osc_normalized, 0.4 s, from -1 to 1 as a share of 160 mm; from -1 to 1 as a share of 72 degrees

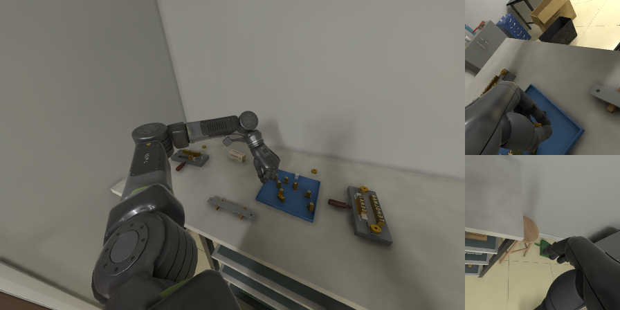R 319 -388 241, 0 0 -100, 100 0 0, 96, tips 15 -12 123, 21 106 124, 4 106 125, -13 107 122, -28 104 102. L 395 369 88, 0 -2 -100, -7 100 -2, 0, tips 15 -42 124, 17 -53 126, 6 -43 70, -9 -40 62, -21 -39 57. Base. Head 56 32. Camera 82 74 504, 43 70 -57, 82 -57 -7

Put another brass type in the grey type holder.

[0.000, 0.000, 0.000, 0.000, 0.000, 0.000, -1.00, 0.000, 0.000, 0.000, 0.000, 0.000, 0.000, 0.000, 0.000, 0.000, 0.000, 0.000, 0.000, 0.000, 0.000, 0.000, 0.116, -0.117, -0.001, 0.004, 0.000, 0.000, 0.80, -0.004, 0.107, 0.006, -0.013, -0.104, 0.006, 0.001, 0.000, 0.024, -0.006, 0.001, 0.015, -0.002, 0.000, 0.005, 0.000, 0.000, 0.000, 0.000, 0.000]
